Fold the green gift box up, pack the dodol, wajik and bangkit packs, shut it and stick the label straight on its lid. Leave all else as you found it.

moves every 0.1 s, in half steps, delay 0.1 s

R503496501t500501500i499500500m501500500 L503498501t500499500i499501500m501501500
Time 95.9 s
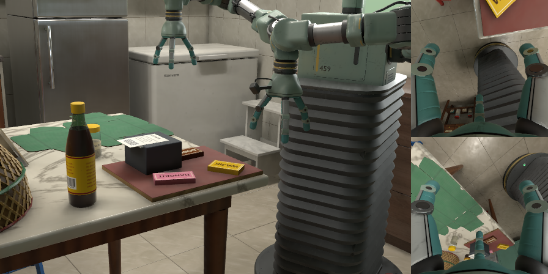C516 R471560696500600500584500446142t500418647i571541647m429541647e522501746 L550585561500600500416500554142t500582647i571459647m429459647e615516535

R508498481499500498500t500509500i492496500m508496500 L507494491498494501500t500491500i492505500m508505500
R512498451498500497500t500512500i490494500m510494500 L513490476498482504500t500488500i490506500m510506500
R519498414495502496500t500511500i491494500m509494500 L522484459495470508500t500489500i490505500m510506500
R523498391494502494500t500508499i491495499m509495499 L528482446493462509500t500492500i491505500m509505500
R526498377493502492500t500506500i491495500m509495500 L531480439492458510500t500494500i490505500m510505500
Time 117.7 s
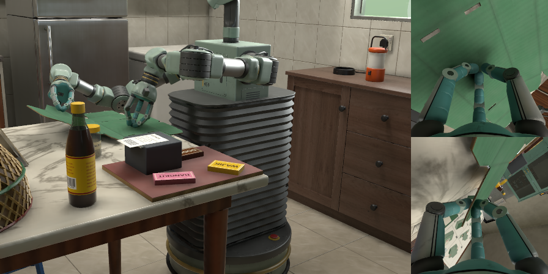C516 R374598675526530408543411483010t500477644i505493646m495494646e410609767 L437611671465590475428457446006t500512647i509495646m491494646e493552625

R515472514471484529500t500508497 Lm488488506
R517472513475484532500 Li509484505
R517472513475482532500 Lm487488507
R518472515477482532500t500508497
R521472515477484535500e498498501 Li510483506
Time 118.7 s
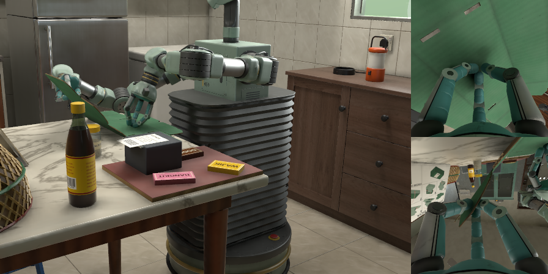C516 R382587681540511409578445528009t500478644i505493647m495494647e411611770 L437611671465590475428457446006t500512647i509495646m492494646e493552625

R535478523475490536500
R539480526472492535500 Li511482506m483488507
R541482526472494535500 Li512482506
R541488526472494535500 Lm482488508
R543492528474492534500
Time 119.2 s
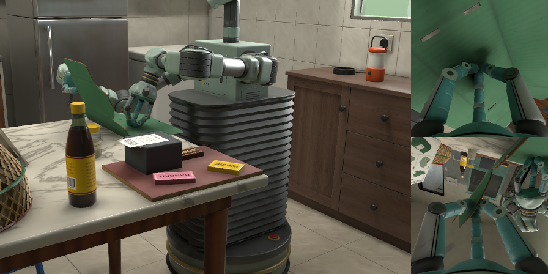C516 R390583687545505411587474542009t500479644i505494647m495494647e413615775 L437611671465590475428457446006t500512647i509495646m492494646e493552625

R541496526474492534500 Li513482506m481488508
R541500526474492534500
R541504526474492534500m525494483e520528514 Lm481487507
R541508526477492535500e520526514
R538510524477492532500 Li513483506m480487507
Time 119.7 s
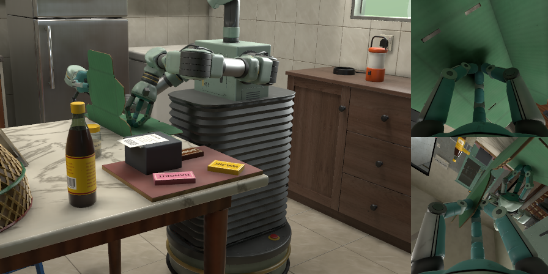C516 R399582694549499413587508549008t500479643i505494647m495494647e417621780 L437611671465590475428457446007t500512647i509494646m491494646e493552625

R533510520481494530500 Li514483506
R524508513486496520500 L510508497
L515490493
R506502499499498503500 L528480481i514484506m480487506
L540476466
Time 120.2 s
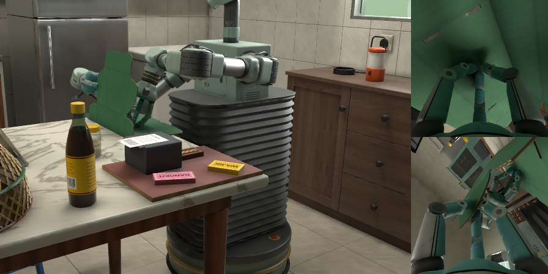C516 R405584698552497415581531549008t500479643i505494647m495494647e420625783 L438610670465590475427457446014t500512647i511489648m485492649e493551625

R503500498 L558476442i506492502m494494501
L571472420i501497501m506502499
L579472406i492512497m515510496
L580472403502500499500i490516496m516511495
R505502501499500503500 L574468402505500492500i491514495m512508495
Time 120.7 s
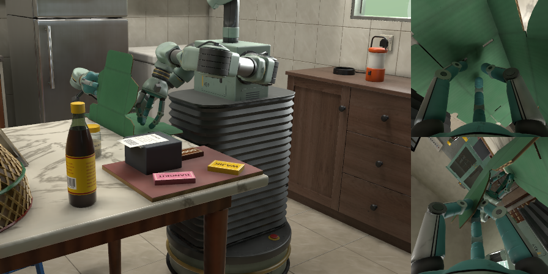C516 R405584698553497415581532550008t500479643i505494647m495494647e420625783 L450605657466591475427458446029t500512647i520479652m477486652e510548614

R510506505496498509500 L566460400509500488500
R518510510491496517500 L558450398513500483500i497503498
R523514514487496522500 L549444399515500479500
R526516517485496525500 L528440406519500473500
R525518518485496525500 L504442421523500468500
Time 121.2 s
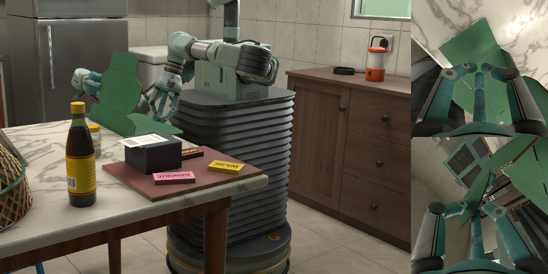C516 R408585700555498416577541549008t500479643i505494647m495494647e421626785 L464596634475595482424469444009t500512647i511493647m489494647e537545605

R524520516486494527500 L472446445523502465500
R521520515486494527500 L448452468525502464500
R521522515486494527500 L426458498524502467500
R521524515488494526500 L414464524523500468500
R522526513488494526500 L417478557514500477500
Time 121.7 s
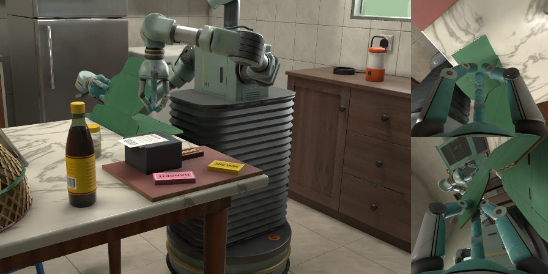C516 R413589704558499419564562545008t500479643i505494647m495494647e423628789 L459585623501600501419501441009t500512647i510494647m489494647e527536610

R520526514489496528500 L429492587509500488500
R519526512489496528500 L440504606
R519524512490494529500e505504513 L447508613
R518524510490494529500 L450510614
R518526510490494529500 L450512614
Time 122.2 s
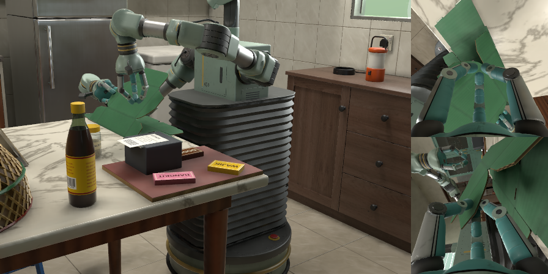C516 R417595707561504421547578541008t500479643i505494647m495494647e425629794 L443583642511599508420514442009t500512647i510494647m489494647e505533622

R517526509491494528500 L453516605
R514524508491494528500 L459520595
R513522506492496526500 L468530580
R513518506494496522500 L474536569
R509512504497498514500 L478540560
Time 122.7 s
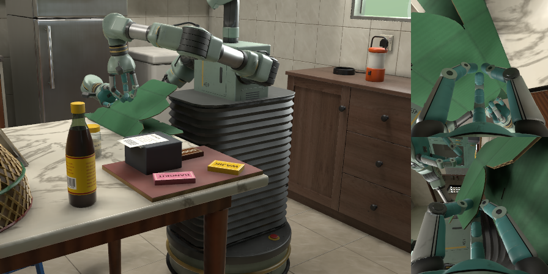C516 R420601709563512423526590536008t500479643i505494647m495494647e426629797 L432587665511599508420514442009t500512647i510494647m489494647e490536633

L481538553
L488528538
L495514519500500500500
hold
hold
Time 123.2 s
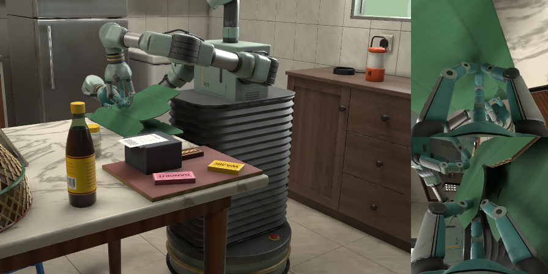C516 R421603710563514424521592534008t500479643i505494647m495494647e426629799 L428595675511599508420514442009t500512647i510494647m489494647e484542638

hold
hold
hold
L503496498
hold
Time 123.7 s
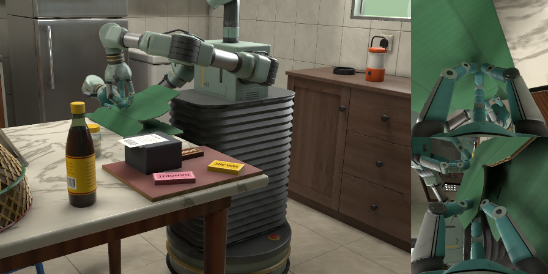C516 R421603710563514424521592534008t500479643i505494647m495494647e426629799 L428595675511599508420514442009t500512647i510494647m489494647e484542638

hold
L504498500
hold
hold
L507510500
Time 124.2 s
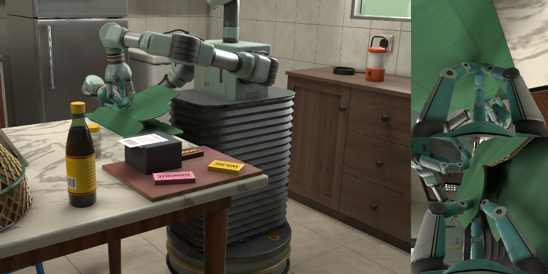C516 R421603710563514424520592534008t500479643i505494647m495494647e426629799 L428595675511599508420514442009t500512647i510494647m489494647e484542638

L511522503
L514528503500502500500
L514526503
L514524503
L512528504
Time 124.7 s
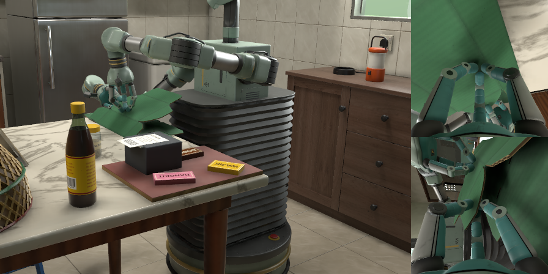C516 R421603710563515424521592534008t500480643i505494647m495495647e426629799 L430599676511599508419514443008t500512647i510495646m489495646e484544636

L511532503
L510534501
L508534502i501498502
R501496497 Li501498502m501498502
Li501498502m501498502
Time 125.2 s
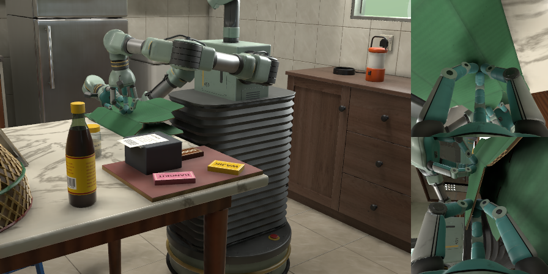C516 R421603710563515424520592535007t500480643i505494647m496496647e426629799 L431600677510599508419513442007t500511646i510495646m489495646e485546635

Lt500501501i501498502m501498502
Lm501497502
Lt500502501i501497502
hold
Li502497502
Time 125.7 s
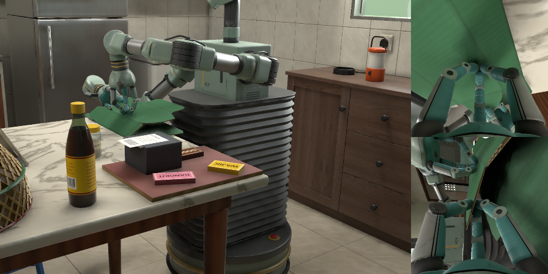C516 R422603710563515424520592535006t500480643i505494647m496497647e426629799 L431601677510599508419513442007t500511646i510495646m489495646e485546635

hold
Lt500503501
Rt500511495i470491477m530489477 L505520497
Rt500515492i466488470m534486470 L503502493t500503502m501496502
Ri465488470 L499484487i502496503
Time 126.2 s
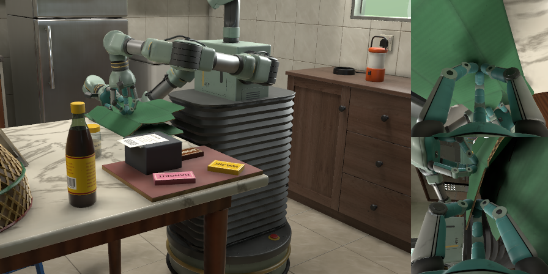C516 R422603710563515424520592535006t500480643i505494647m496497647e426629799 L431601677511599509419514443008t500512646i510495646m490495646e485546635

L498470480
L500460469500496500500t500498499
R502490499501502495500 L507454445500490500500i501499501
R501486497503502489500 L513452420500484500500i499502499m499502499
R500482496504504484500 L518456394500480500500i499503498m499503499
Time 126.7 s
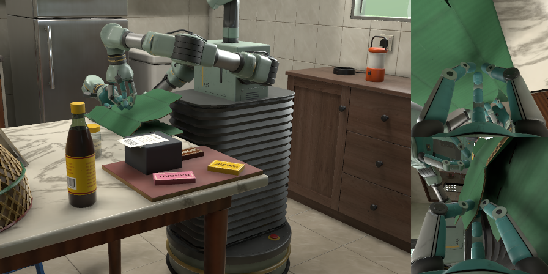C516 R421602710563514423522591535005t500482642i505494647m495495647e426629799 L430594669511599509422514440011t500512647i512491649m490491648e487542635

R499480494505504481500 L521460383503478501500m499503499
R500478493507504480500 L523462374503476501500m500501499
R500478493507504480500 L525464378503474501500
R499480494506504483500 L529470385502468499500
R497482495506504483500 L531478395502462499500e538502470
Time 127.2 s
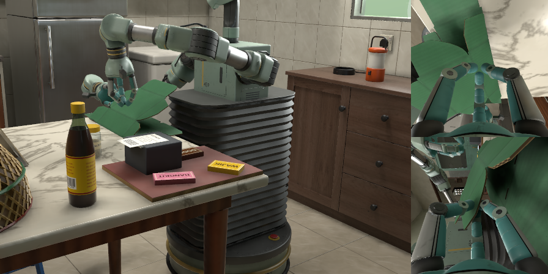C516 R420598708562508422537585538005t500482642i505494647m495495647e426630796 L434586643509599513434516427008t500512647i511494647m490494647e498536626

R489476490510504478500 L533484408502456499500
R485470486516504472500e487492470 L533488415503456501500
R477464481520504467500 L533490419504456500500
R476462479522504463500 L533492419503456498500
R473462479524504462500 L533492419503454498500
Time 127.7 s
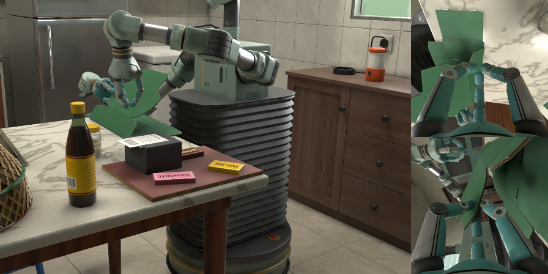C516 R416592705561504421554571545005t500482642i505494647m495495647e425629792 L441583622505598518462518410008t500512647i511494647m490494647e507537619

R471464478526502461500 L533490422502456499500
R467466476524502462500 L532490429503456501500
R466470474525502464500 L532488444503456501500t500495500i495503500m504503500
R465474472525502464500 L531488463504456500500
R463478473525502464500e475470462 L531486481504456500500t500495500i495503500m504503500
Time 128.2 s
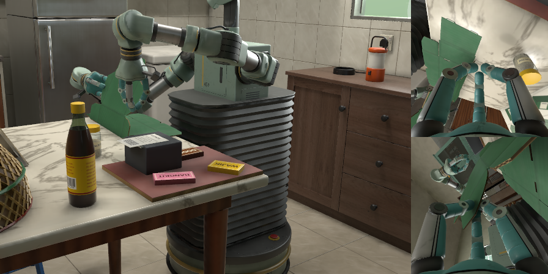C516 R409585700561502421572542556005t500482642i504495647m495495647e419623785 L447581606498598521495521402005t500510647i509495647m491495647e514537615

R463480473525500464500e477470462 L528486497503456498500t500496500i497502499m503502500
R468486477522500471500t500513494i467488472m533488472e480474467 L528486509503456498500t500493496i490505494m509505495
R482490485513500483500t500506498i481496485m519496485 L527486514503456498500t500495497i493504496m506504496
Rt500496502i505510497m495510497 L527484519504456500500m506504497
Rt500491504i515516499m482517500 L528484520503456501500t500495498
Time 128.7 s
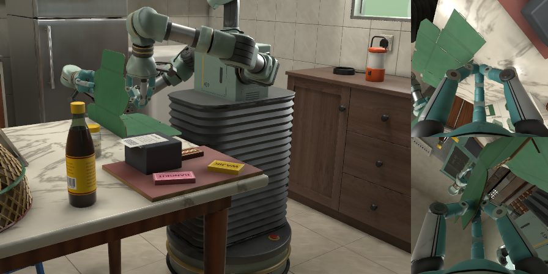C516 R402582695561501421578516560005t500481643i505495646m495496646e414617778 L453578606492597522529524407000t500507647i506496647m494496647e524539610

R502496503500500500500t500490504i519515501m481515501 L527484521504456500500
Ri516513502m484511502 L525486518504462500500
R495498510t500498501i509507502m493506501 L518488515504470500500
R477498532t500495500i508506500m493506500 L512492509502482499500
R462496558500500504500m495504500
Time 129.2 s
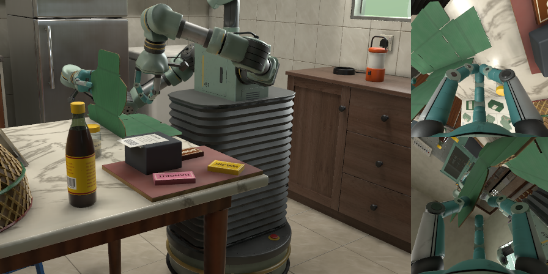C516 R401582695561501421578516560038t500472647i523513647m476513647e414617779 L458575610485597521554526420000t500507647i507496647m494496647e533541607

R460492573505500516500t500491500i509505500m491505500
R472488570509498527500
R490482557513496537500 L501498502t500496498m505503497
R504482542515494540500 Li494503497
R512482532514494543500
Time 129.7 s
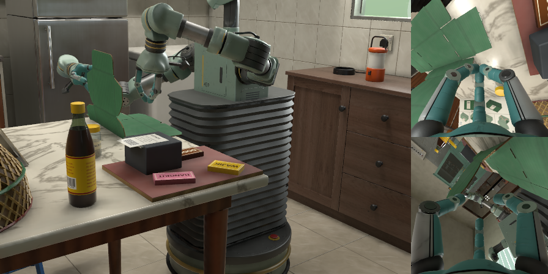C516 R395581709561515422574525562059t500463647i532518647m467519647e409608790 L458575610485597521556526421000t500507647i507496647m494496647e533541607

R514482527516494542500
R516482527516494542500
R517482525516496542500
R520484525514496543500
R520482525514494543500e491456520
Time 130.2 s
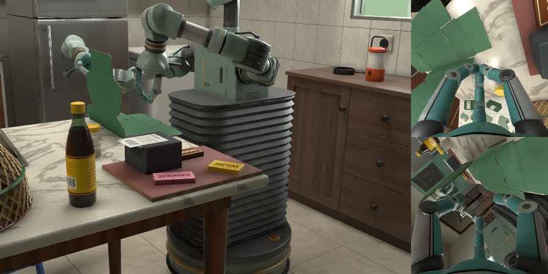C516 R398578716554543428560539569059t500462647i532519647m467519647e405596798 L458575610485597521556526421000t500507647i507496647m494496647e533541607

R520482525514494543500 Lm505502497
R521484523515494540500
R523488519515494540500
R524490513513494541500
R531494505514494543500
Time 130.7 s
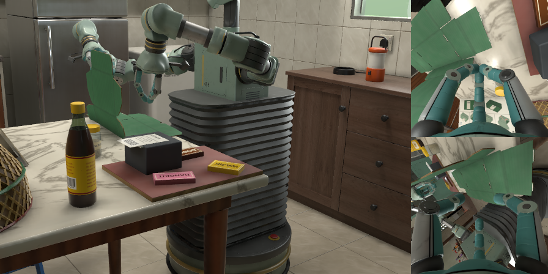C516 R401576721539567436543548577059t500462647i532519647m467519647e403586803 L458575610485597521556526421000t500507647i507496647m494496647e533541607

R536498495514496543500 Lm505503497
R547508477516496542500
R555514463514496543500
R561520454513494541500
R562520451513494541500
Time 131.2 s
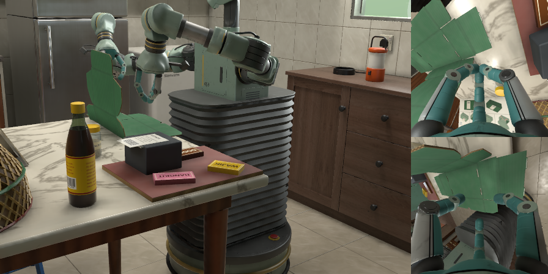C516 R410578717516583446523550583059t500462647i532519647m467519647e401578801 L458575610485597521556526421000t500507647i506496647m494496647e533541607

R563522450515494540500
R562522451516494542500
R563524453514494543500e491460407
R563524453513496541500
R565524452513496541500 Li494503497
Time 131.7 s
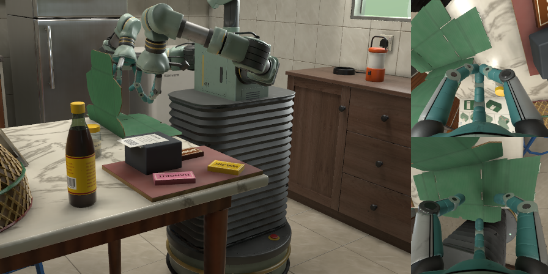C516 R423584706489589456504544590059t500462647i532519647m467519647e398569785 L458575610485597521556526421000t500507647i506496647m494496647e533541607

R562522451513496541500e512418392
R562522451516494542500e524400388
R559522455515494540500e535394391
R554520461512494535500e544412394
R543518470509496527500e542432414
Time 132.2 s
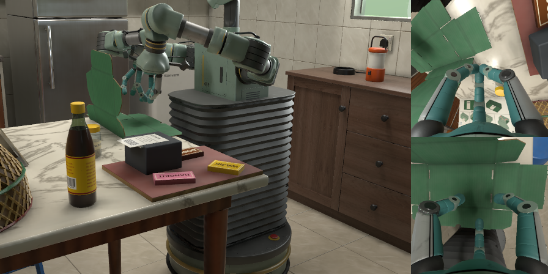C516 R436590695462586465488532594059t500462647i532519647m467519647e401550759 L458575610485597521556526421000t500507647i506496647m493496647e533541607

R525508483505498516500
hold
hold
R499498503500500500500
hold
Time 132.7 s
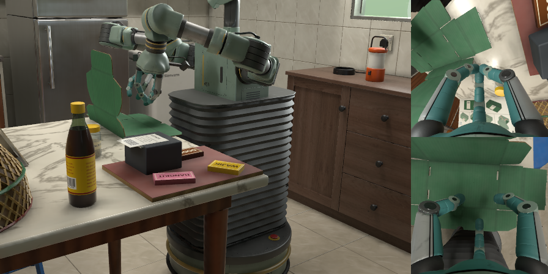C516 R439592692454583467484528595059t500462647i532519647m467519647e407541748 L458575610485597521556526421000t500507647i506496647m493496647e533541607

R501498502
L500496504
hold
hold
hold
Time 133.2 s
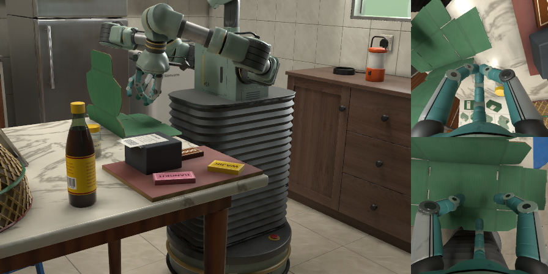C516 R439592692454583468484528595059t500462647i532519647m467519647e407541748 L458575610485597521556526421000t500507647i506496647m493496647e533541607

hold
Lt500497498 B498501498
B490508492
B479517483
B470525475
L513494502 B469525475
